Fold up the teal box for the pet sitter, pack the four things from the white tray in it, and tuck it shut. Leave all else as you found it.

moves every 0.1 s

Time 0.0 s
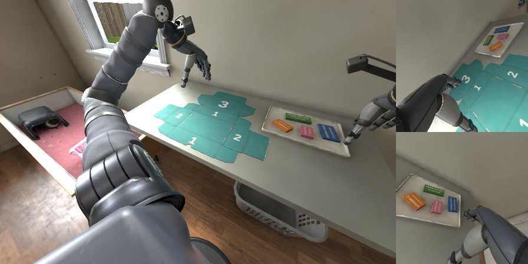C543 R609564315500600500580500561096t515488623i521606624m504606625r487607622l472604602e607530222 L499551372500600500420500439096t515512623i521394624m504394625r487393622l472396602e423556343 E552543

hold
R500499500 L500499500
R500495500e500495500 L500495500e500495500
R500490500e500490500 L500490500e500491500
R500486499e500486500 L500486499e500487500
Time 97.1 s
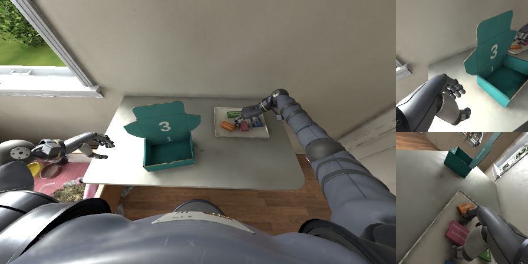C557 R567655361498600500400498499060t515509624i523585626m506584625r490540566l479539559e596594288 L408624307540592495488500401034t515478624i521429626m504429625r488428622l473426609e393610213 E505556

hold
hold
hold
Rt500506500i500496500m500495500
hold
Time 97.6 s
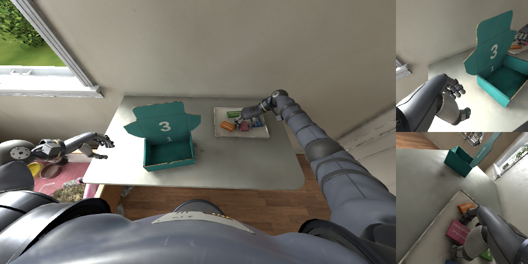C557 R568655361498600500400498499055t515511624i523583626m506582625r490540566l479539559e596594288 L408624307540592495488500401034t515478624i521429626m504429625r488428622l473426609e393610213 E505556

Ri500496500m500495500
Rt500504500i500495500m500495500
Rt500504500i500495500m500495500
Ri500495500m500495500
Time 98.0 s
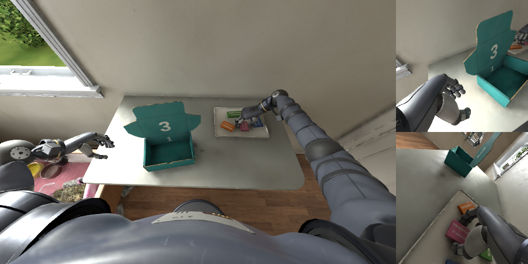C557 R568655361498600500400498499045t515516624i523577626m506576625r490540566l479539559e596594288 L408624307540592495488500401034t515478624i521429626m504429625r488428622l473426609e393610213 E505556

Rt500504500i500495500m500495500
Ri500494500m500498500
Rt500499500i500498500m500501500
Rt500506499i500497499m500497499r500500499
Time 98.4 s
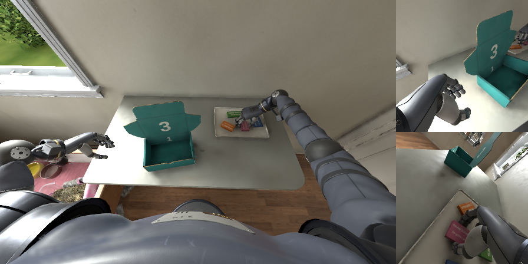C557 R568655361498600500400498499042t515516624i524574626m506574626r490540566l479539559e596594288 L408624307540592495488500401034t515478624i521429626m504429625r488428622l473426609e393610213 E505556

Rt501514498i500495499m500494498r500500497l500501498
Rt501519497i499492499m500491498l501500497
R499494499i499492498r500500497l501501497
R498484498t501518497i499490498m500491498r500500497l501501498
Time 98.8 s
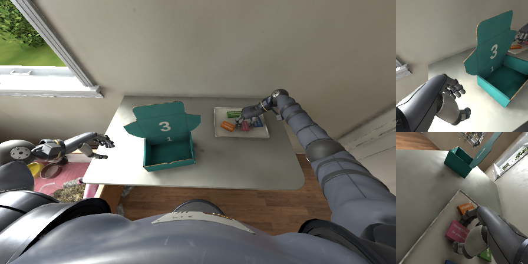C557 R567653360498600500400498499039t515519624i524573625m506573625r490540563l479539556e597594288 L408624307540592495488500401034t515478624i521429626m504429625r488428622l473426609e393610213 E505556

R494473494500499500500r500500497l501501498e514494493
R486465487500498500500r500500497l500500498e518494490
R477467478500498500500r500500497l500500498
R469476470500497500500
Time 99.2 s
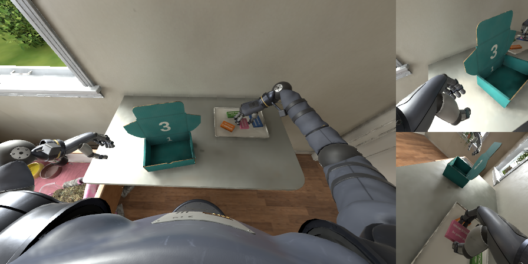C557 R560640353499600500400499496039t515518624i524573625m506573625r490540559l479540554e603593283 L408624307540592495488500401034t515478624i521429626m504429625r488428622l473426609e393610213 E505556

R465484466500497500500r500501497l500501498
R462490465500497500500
R461493466499497500500
R460493467499497500500r500501499l500501499
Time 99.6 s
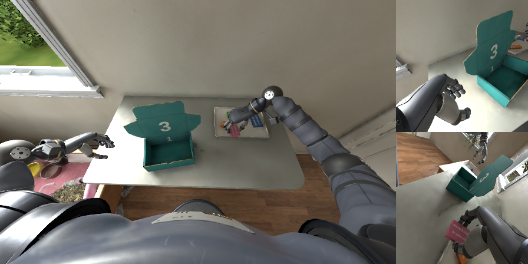C557 R543636338500600500400500492039t515518624i524573625m506573625r490541557l478541552e607597277 L408624307540592495488500401034t515478624i521429626m504429625r488428622l473426609e393610213 E505556

R459492469500497500500
R458491470500497500500
R456490472t502518496r499501499
R455489476500498500500
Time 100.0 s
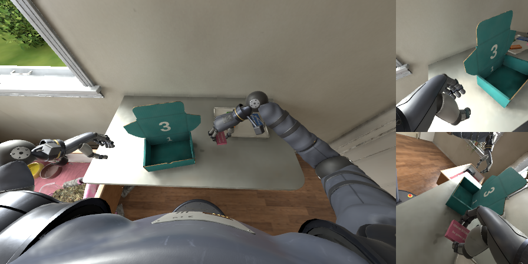C557 R524632326500600500401500488039t515518624i524573625m506573625r490542556l478542551e603600278 L408624307540592495488500401034t515478624i521429626m504429625r488428622l473426609e393610213 E505556

R453490481
R451492486
R450494490
R449496493500499501500
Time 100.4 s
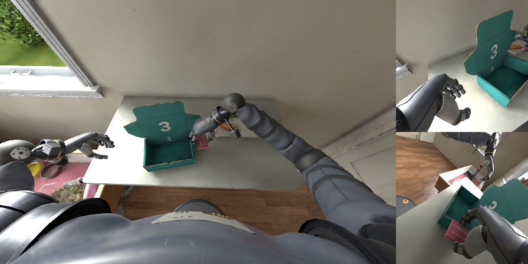C557 R502629320500600500401500487039t516518624i524573625m506573625r490542556l478542551e591603285 L408624307540592495488500401034t515478624i521429626m504429625r488428622l473426609e393610213 E505556

R449499497
R450503499
R457508501500500500500
R469512503
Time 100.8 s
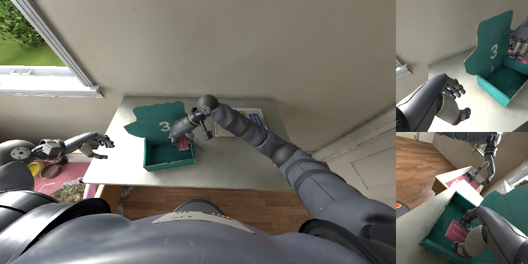C557 R482631320500600500401500486039t516518624i524573625m506573625r490542556l478542551e574604291 L408624307540592495488500401034t515478624i521429626m504429625r488428622l473426609e393610213 E505556

R482510502
R494505501
hold
R501500500
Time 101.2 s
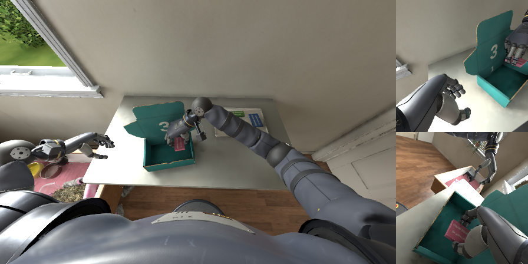C557 R479633320500600500401500486039t516518624i524573625m506573625r490542556l478542551e570605292 L408624307540592495488500401034t515478624i521429626m504429625r488428622l473426609e393610213 E505556

hold
R499509500
R499527500500498500500
R499539501
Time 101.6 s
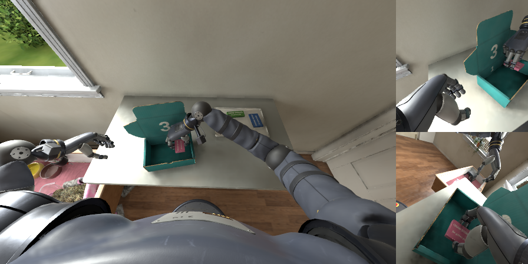C557 R478641320500600500401500484039t516518624i524573625m506573625r490542556l478542551e569606290 L408624307540592495488500401034t515478624i521429626m504429625r488428622l473426609e393610213 E505556

R499541501500498500500
R499534501500498500500
R499526500500498500500
R499515500
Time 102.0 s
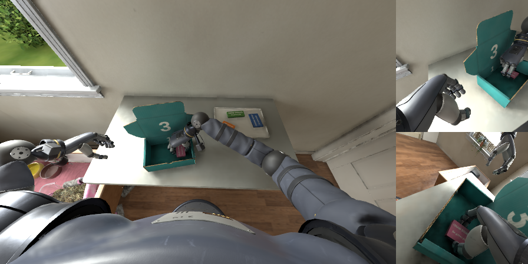C557 R478655321500600499402500482039t516518624i524573625m506573625r490542556l478542551e567611287 L408624307540592495488500401034t515478624i521429626m504429625r488428622l473426609e393610213 E505556

R500506500
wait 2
Rt501513498i499493499m500493498r500501500
R500499500t500505500i500498500m500498500r500501500
Rt500499500i500501500m500501500r500499500
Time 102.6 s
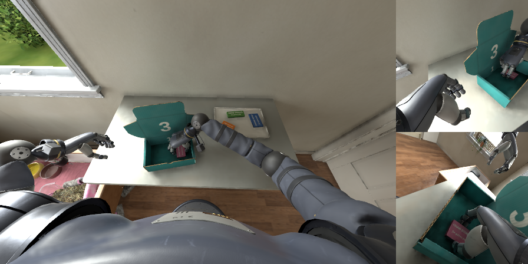C557 R478655321500600500402500482040t516518624i524573626m506573625r490543556l478542551e567611286 L408624307540592495488500401034t515478624i521429626m504429625r488428622l473426609e393610213 E505556

Rt500498500i500502500m500502500r500499500
Rt500497500i500503500m500503500
Rt500496500i500504500m500504500
Rt500494500i500507500m500507500r500500503l501498502
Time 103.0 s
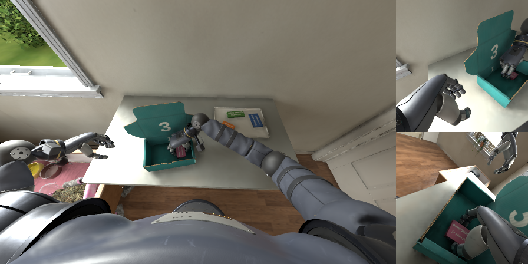C557 R478655321500600500402500482047t516514625i524577626m506577626r490542556l478542551e567611286 L408624307540592495488500401034t515478624i521429626m504429625r488428622l473426609e393610213 E505556

Rt500496500r500499504l500499503
Rr500499507l501498506
Rl500500504
Rr500500504l500500502
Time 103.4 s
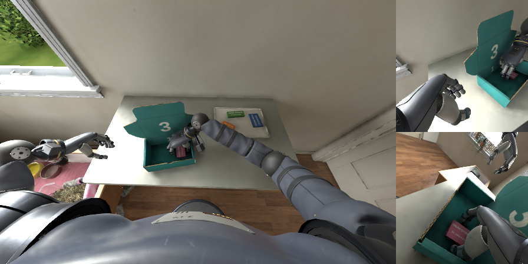C557 R478655321500600500402500482056t516510625i524582626m506582626r490541563l479540557e567611286 L408624307540592495488500401034t515478624i521429626m504429625r488428622l473426609e393610213 E505556

R500499500r500500502l500500502
R500496500t499501500r500500502
R501481499
R502465498r500500501l500500501
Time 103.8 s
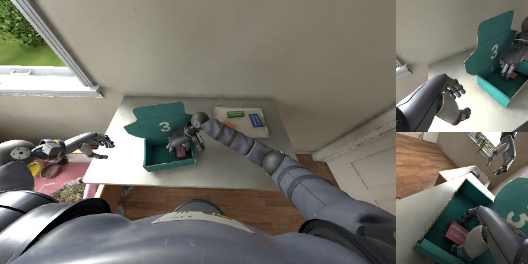C557 R478652321500600500402500482056t515511625i524582626m506582626r490541565l478540558e568610287 L408624307540592495488500401034t515478624i521429626m504429625r488428622l473426609e393610213 E505556

R507455498e511485512
R514452498
R527457499l501499501
R540468501500501500500
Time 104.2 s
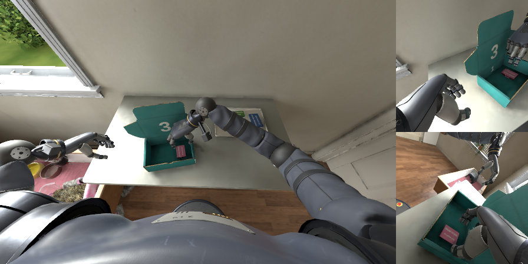C557 R485632320500600500402500482056t515511625i524582626m506582626r490541566l478539559e575604291 L408624307540591495488500401034t515478624i521429626m504429625r488428622l473426609e393610213 E505556

R549484504500502500500
R553498506499503500500
R554505509499506500500
R553507513500509500500
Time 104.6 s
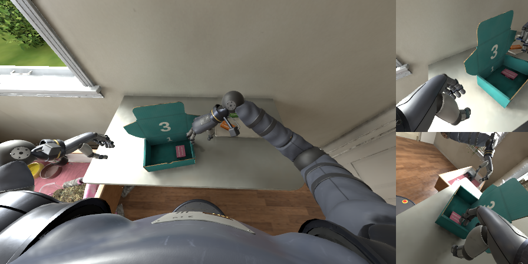C557 R504628322500600500401500486056t515511625i524582626m506582626r490540566l479539560e592602285 L408624307540591495488500401034t515478624i521429626m504429625r488428622l473426609e393610213 E505556

R550509518500514500500
R548511522500519500500
R544511527500525500500
R540509531500530500500
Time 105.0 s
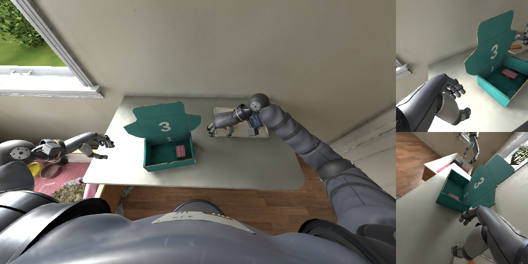C557 R528633332499600500401499516056t515511625i524582626m506582626r490540566l479539560e605601275 L408624307540592495488500401034t515478624i521429626m504429625r488428622l473426609e393610213 E505556

R533506534500532500500
R527503534500532499500
R521500534501532499500
R518500534501532500500
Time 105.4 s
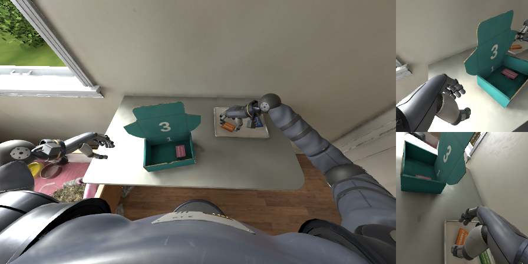C557 R541635347500600500421500561056t515511625i524582626m506582626r490540566l479539560e608600271 L408624307540592495488500401034t515478624i521429626m504429625r488428622l473426609e393610213 E505556

R517499535501532500500
R516500536501533500500
R517504539501532500500
R517508542501530500500
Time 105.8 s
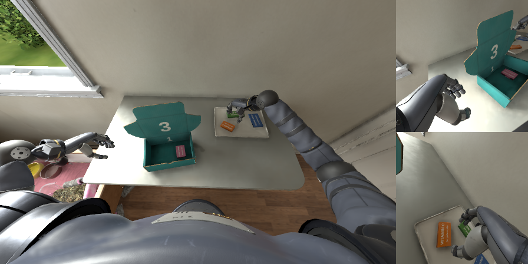C557 R549635363499600501459499591056t515511625i524582626m506582626r490540566l479539560e603602275 L408624307540592495488500401034t515478624i521429626m504429625r488428622l473426609e393610213 E505556

R518514544500526500500
R517518542500521500500
R514518534501514499500
R510516525501508499500
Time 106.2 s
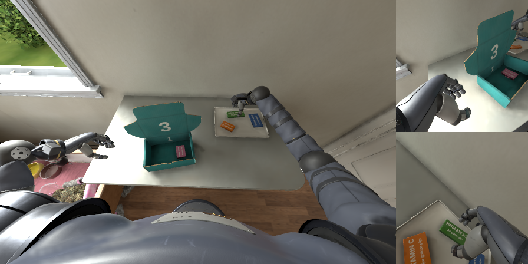C557 R557641379499600501488499599056t515511625i524582626m506582626r490540566l479539560e594603283 L408624307540592495488500401034t515478624i521429626m504429625r488428622l473426609e393610213 E505556

R505509514
R500503504
hold
hold
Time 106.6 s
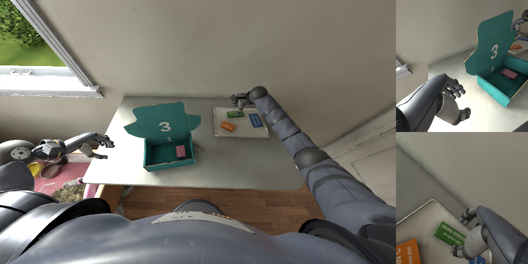C557 R559645384500600501492499600056t515511625i524582626m506582626r490540566l479539560e591603285 L408624307540592495488500401034t515478624i521429626m504429625r488428622l473426609e393610213 E505556

R499511500500499500500
R499522500500498500500
R500523500
R500517500
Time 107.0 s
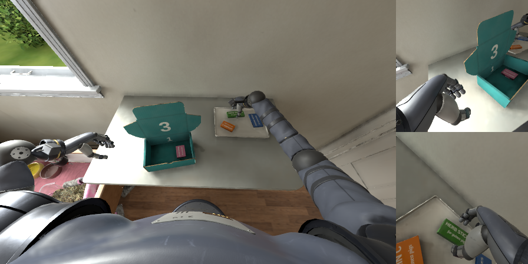C557 R558652384500600501491499600056t515511625i524582626m506582626r490540566l479539560e590604284 L408624307540592495488500401034t515478624i521429626m504429625r488428622l473426609e393610213 E505556

R500511500
R500507500
hold
hold
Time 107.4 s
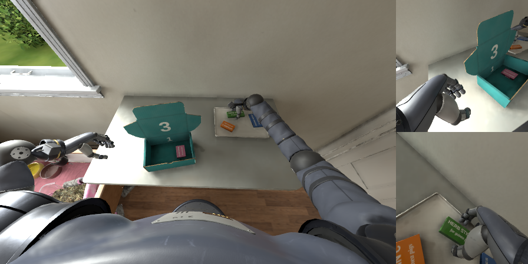C557 R558655384500600502491498600056t515511624i524582626m506582626r490540566l479539560e589605284 L408624307540592495488500401034t515478624i521429626m504429625r488428622l473426609e393610213 E505556

hold
Rt500505500i500495500m500495500
hold
Ri500495500m500495500
Rt500504500i500494500m500494500
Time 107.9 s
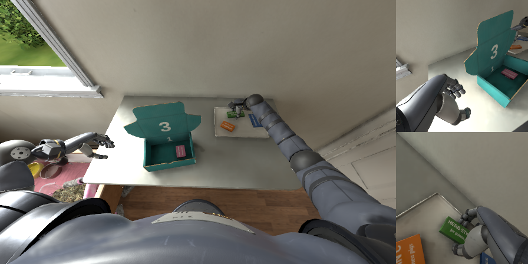C557 R558655384500600501491499600048t515515625i524578626m506578626r490540566l479539560e589605284 L408624307540592495488500401034t515478624i521429626m504429625r488428622l473426609e393610213 E505556

Rt500504500i500494500m500494500
Rt500504500i500494500m500494500
Rt500505500i500494500m500494500
Rt501500500i500494500m500494500
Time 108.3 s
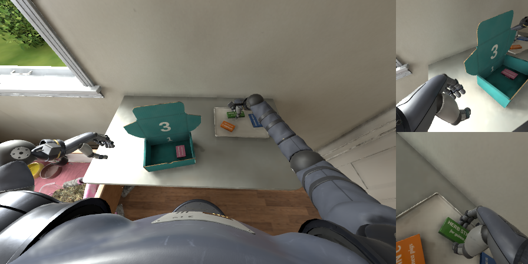C557 R558655384500600501491499600039t515517625i524571626m506571626r490540566l479539560e589605284 L408624307540592495488500401034t515478624i521429626m504429625r488428622l473426609e393610213 E505556

Rt501507499i499497499m500497499l500500499
Rt501514497i499495498m500496497r500500497l500500498
Rt501521496i499494498m500494497l501500497
Rt501519496i499493498r500500497
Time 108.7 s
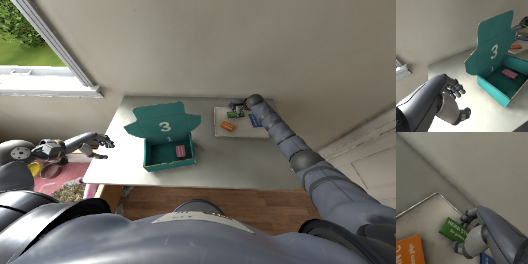C557 R558655384500600501491499600036t515519624i524570625m506570625r490540564l479539558e589605284 L408624307540592495488500401034t515478624i521429626m504429625r488428622l473426609e393610213 E505556

R500494499500498500500i499490498m500491498r500500497l501501497
R499483497500495500500
R495471490501489500500m499491497r500500497l500500498
R490465478500481500500r500500497l500500498e525490492
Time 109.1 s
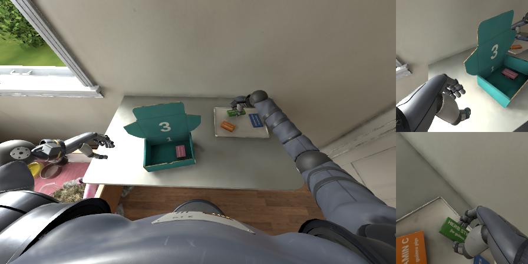C557 R557649382500600502482498598035t515519624i524570625m507570625r490540561l479540555e592604283 L408624307540592495488500401034t515478624i521429626m504429625r488428622l473426609e393610212 E505556

R485468466500474500500
R482477458500469500500i499491498r500501497l500501498
R479486453499467500500
R478491451499467500500
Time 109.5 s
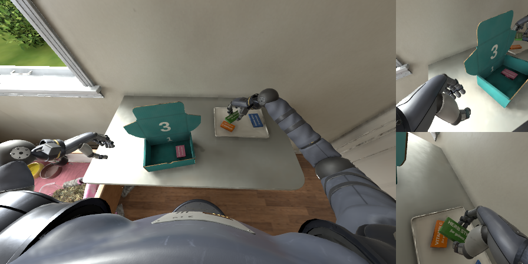C557 R549638365500600502442498581035t515519624i524570625m506570625r490541557l479540552e603601277 L408624307540592495488500401034t515478624i521429626m504429625r488428622l473426609e393610213 E505556

R476495451499467500500r500501499l500501499
R474495452499467500500
R472495453499467500500
R469494454499468500500r499501499l500501499
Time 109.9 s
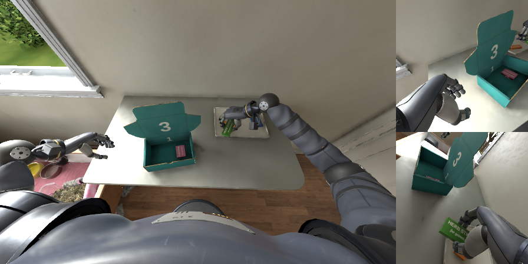C557 R538635344500600502410499544035t515519624i524570625m506570625r490542557l478541551e608600273 L408624307540592495488500401034t515478624i521429626m504429625r488428622l473426609e393610213 E505556

R464492458498469500500
R459489464498471500500
R455489470499475500500
R451491476500480500500
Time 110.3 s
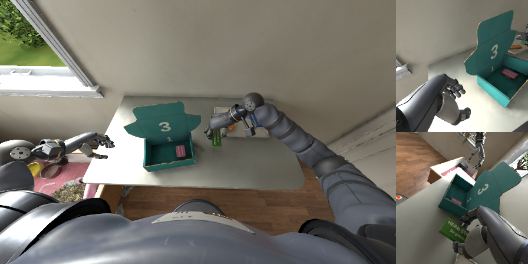C557 R518631326500600500400500499035t515519624i524570625m506570625r490542556l478542551e602601278 L408624307540592495488500401034t515478624i521429626m504429625r488428622l473426609e393610213 E505556

R448493481500485500500
R447494485499490500500
R447495488499494500500
R446497490500496500500
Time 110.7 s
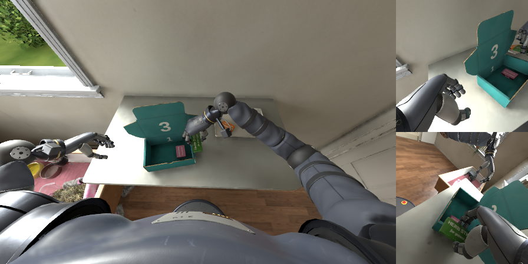C557 R495629320501600500401501484035t515519624i524570625m506570625r490542556l478542551e585602288 L408624307540592495488500401034t515478624i521429626m504429625r488428622l473426609e393610213 E505556

R446498492
R446499493500499501500
R446501494500499501500
R447504495
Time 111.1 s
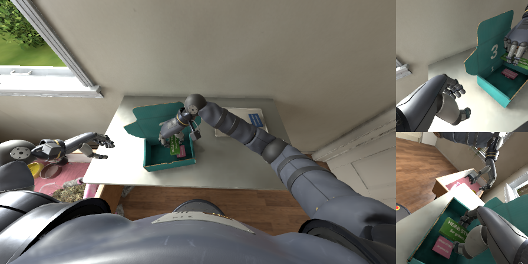C557 R474629318500600500402500482035t515519624i524570625m506570625r490542556l478542551e566602294 L408624307540592495488500401034t515478624i521429626m504429625r488428622l473426609e393610213 E505556

R454508496
R465512499500499500500e474492506
R479510501e488489507
R493504501501500501500e497494504
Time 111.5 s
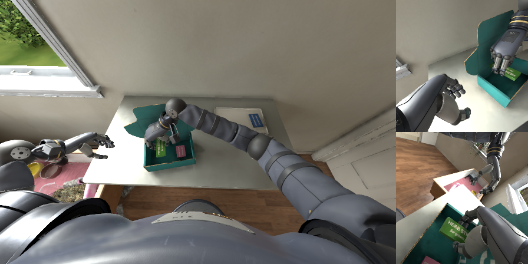C557 R457633317501600500402501481035t515519624i524570625m506570625r490542556l478542551e553599297 L408624307540592495488500401034t515478624i521429626m504429625r488428622l473426609e393610213 E505556

hold
hold
hold
R500518500e505497503
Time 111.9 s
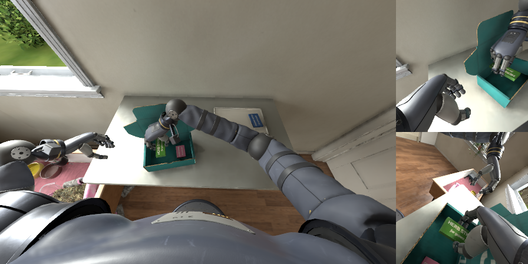C557 R457634317500600500402500481035t515519624i524570625m506570625r490542556l478542551e553599297 L408624307540592495488500401034t515478624i521429626m504429625r488428622l473426609e393610213 E505556

R500536500e507495504
R501542501e504498501
R501539500e501499500
R500531500e500498502
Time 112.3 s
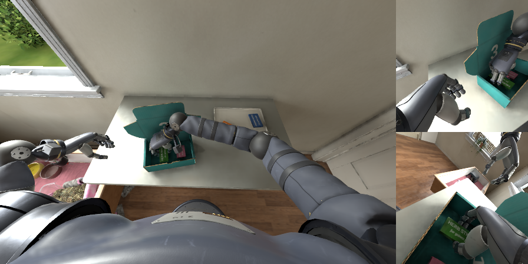C557 R457652317500600500402500482035t515519624i524570625m506570625r490542556l478542551e555598298 L408624307540592495488500401034t515478624i521429626m504429625r488428622l473426609e393610213 E505556

R500520500e499496503
R500510500t500517497r500501500e500497502
hold
hold
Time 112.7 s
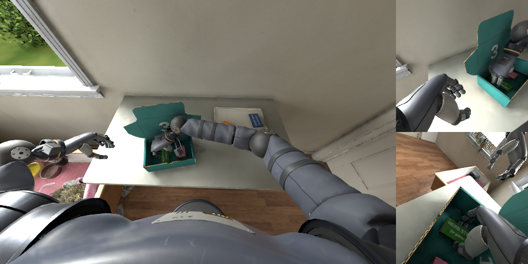C557 R457655317500600500402500482035t514519624i524569625m506570625r490543556l478542551e555597299 L408624307540592495488500401034t515478624i521429626m504429625r488428622l473426609e393610213 E505556

hold
hold
Rt501514498i499494499m500494499
Rt500505500i500498500m500498500
R500499500t500499500i500501500m500501500
